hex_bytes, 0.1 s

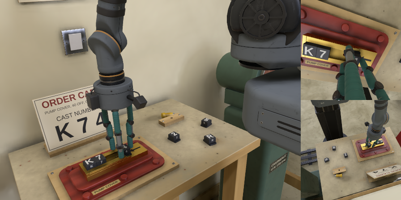R -106 388 595, 1 100 0, -9 0 100, 43. Base. Camera 1318, -2 38 92, 100 6 0

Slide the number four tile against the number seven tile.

8987AD7FA800800800A9A800800800
